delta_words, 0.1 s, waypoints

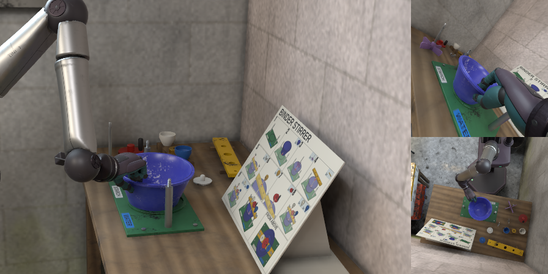R -153 662 1554, 27 86 42, 43 -50 75, 0, tips 17 39 124, 22 52 126, 7 52 125, -11 43 56, -22 42 51. Base. Camera 746, 1 32 95, 100 -4 0

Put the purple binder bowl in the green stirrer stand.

R up 2 away 2 tipaway 0t505528487i497482491m499489494r501499500l501500501 B500500501
